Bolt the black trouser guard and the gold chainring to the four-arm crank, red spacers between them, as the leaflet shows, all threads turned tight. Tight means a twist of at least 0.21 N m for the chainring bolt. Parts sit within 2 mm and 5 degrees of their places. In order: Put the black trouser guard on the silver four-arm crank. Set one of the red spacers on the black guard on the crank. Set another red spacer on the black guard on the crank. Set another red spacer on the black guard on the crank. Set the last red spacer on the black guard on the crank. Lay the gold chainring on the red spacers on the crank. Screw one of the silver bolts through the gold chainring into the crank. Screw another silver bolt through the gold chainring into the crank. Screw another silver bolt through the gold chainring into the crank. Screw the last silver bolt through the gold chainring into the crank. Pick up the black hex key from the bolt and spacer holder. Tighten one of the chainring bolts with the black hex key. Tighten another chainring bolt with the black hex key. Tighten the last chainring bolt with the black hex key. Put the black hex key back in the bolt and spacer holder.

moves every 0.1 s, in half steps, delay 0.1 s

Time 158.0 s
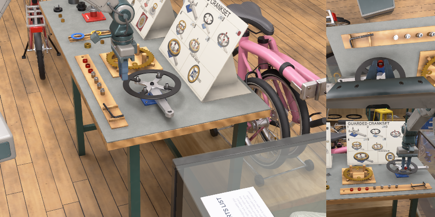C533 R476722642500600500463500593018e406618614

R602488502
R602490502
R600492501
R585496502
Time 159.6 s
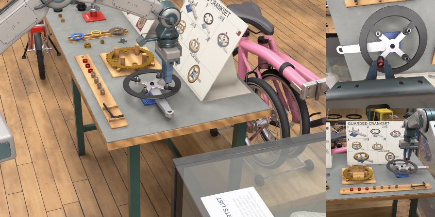C533 R507727642500600500463500593018e428639617

R500520500
R500520500
R500518500
R500512500
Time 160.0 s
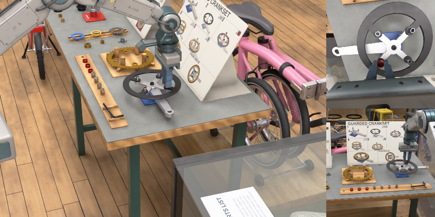C533 R507731642500600500463500593018e429640617

hold
hold
R500500500500500500515
hold
hold
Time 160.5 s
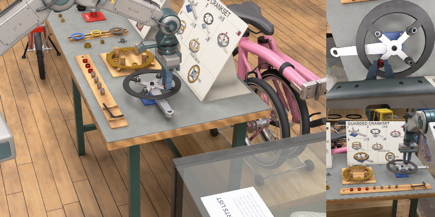C533 R507732642500600500463500593033e429641617

hold
hold
hold
R494486502
R488472507
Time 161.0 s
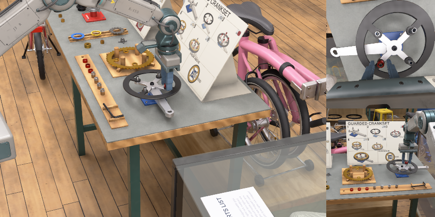C533 R506731642500600500463500593033e428640617

R470468521
R449476534
R429484548
R419490555
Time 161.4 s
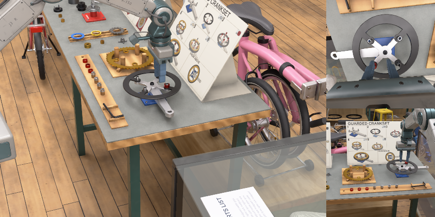C533 R497726649500600500463500593033e421633619

R414496559
R412500560
R412500560501500502500
R412498560
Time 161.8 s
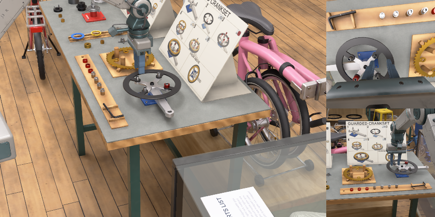C533 R478725661500600500463500593033e410625624

R412498560e448476526
R412500560
R412500560
R414500559
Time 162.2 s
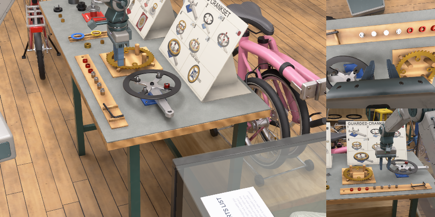C533 R460725673500600500463500593033e400621629

R414502559
R416506558
R428512551
R440520539
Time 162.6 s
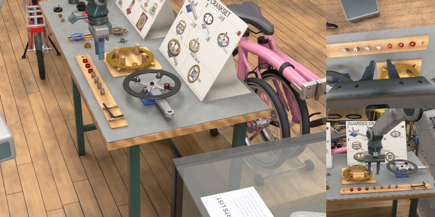C533 R442726685500600500463500593033e392619633

R459532527
R474540517
R488544507
R496542502
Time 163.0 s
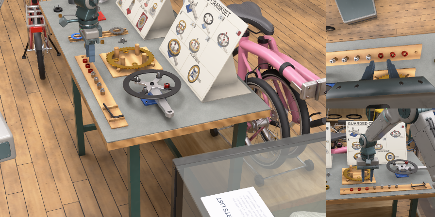C533 R436734689500600500463500593033e391621637

R500526500
hold
hold
hold
R499512498
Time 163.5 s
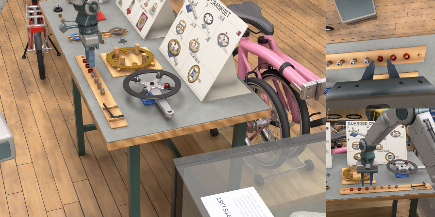C533 R436737689500600500463500593033e392622638

R498524496
R498528496
R499524498
R500522500
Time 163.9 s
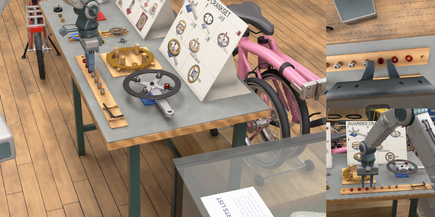C533 R436742689500600500463500593033e394624640

R500518500
R500510500
hold
hold
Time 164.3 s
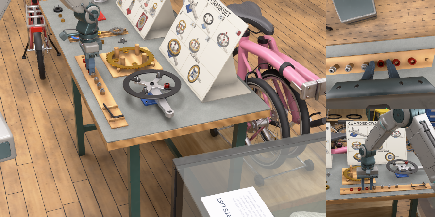C533 R436745689500600500463500593033e394626641

R500500500500500500467
hold
hold
hold
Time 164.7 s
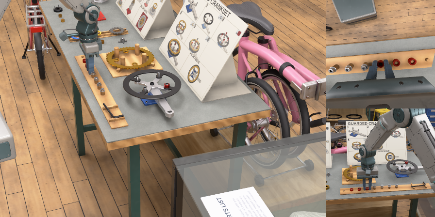C533 R436745689500600500463500593018e394626641

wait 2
R502480499
R502458499
R500436500
R502426499
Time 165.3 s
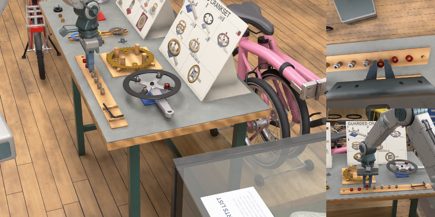C533 R436737689500600500463500593018e392622638

R513432495
R527448487
R551464477
R571470467
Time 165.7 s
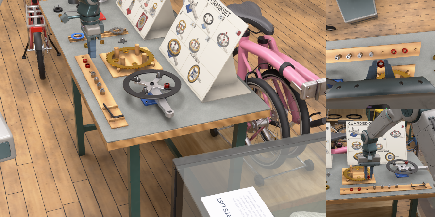C533 R441726686500600500463500593018e391619633

R587480460
R599486456
R604490453
R605492451
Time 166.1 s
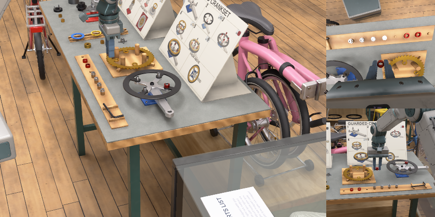C533 R461722677499600500463500593018e401622630

R603492452
R604492453
R604492453
R602494454
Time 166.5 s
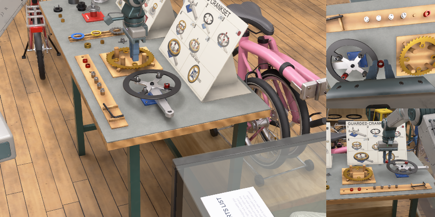C533 R483720668499600500463500593018e413629627

R591496459
R574500465
R546504479499500498500
R522508491
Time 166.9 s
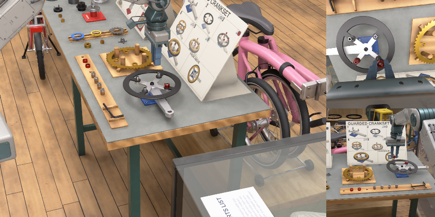C533 R499720661499600500463500593018e423638625

hold
hold
hold
hold
hold
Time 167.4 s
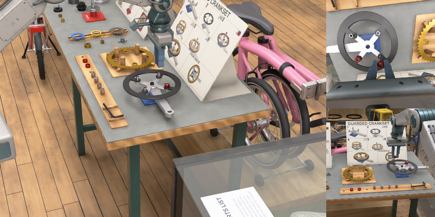C533 R500721661500600500463500593018e423638625

R499514498
R497528497
R497532497
R497526499
R500522500
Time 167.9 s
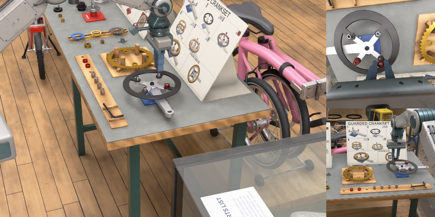C533 R499726660500600500463500593018e424639626

R500522500
R500520500
R500518500
hold
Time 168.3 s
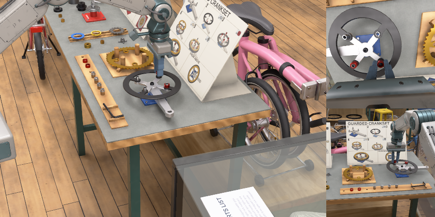C533 R499730660500600500463500593018e425641626

R500504500
hold
hold
R500500500500500500515
hold
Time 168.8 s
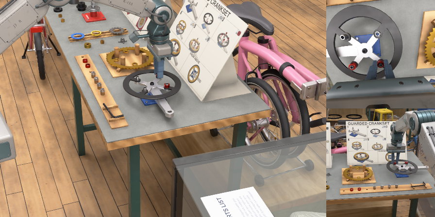C533 R499731660500600500463500593018e425641626

hold
hold
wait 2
R494486502
R486472508
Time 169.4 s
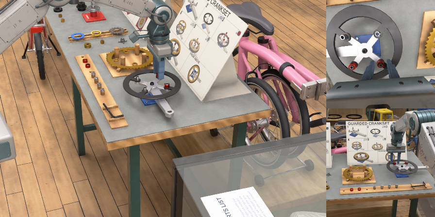C533 R499731660500600500463500593033e425641626

R465468521
R443476534
R422486547
R410492554
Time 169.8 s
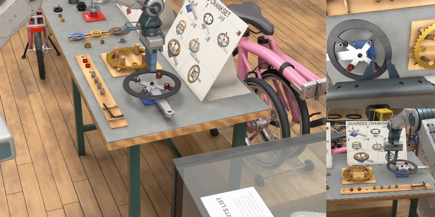C533 R488725667500600500463500593033e417633628

R406498555
R406498555
R404500556
R404500556
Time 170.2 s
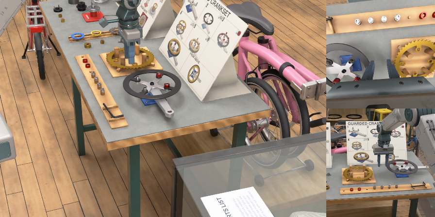C533 R468725678500600500463500593033e405626632

R406500555
R406500555
R406502555
R410504554
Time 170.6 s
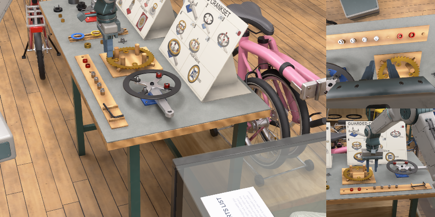C533 R448725690500600500463500593033e395622636

R420510548
R433520538
R453532528
R472540516
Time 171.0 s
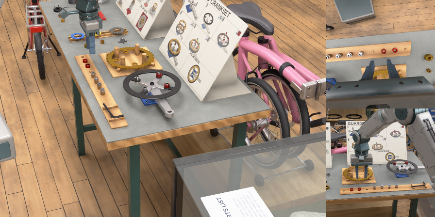C533 R434729698500600499463501593033e389622640

R488544507
R497542503
R500528500
hold
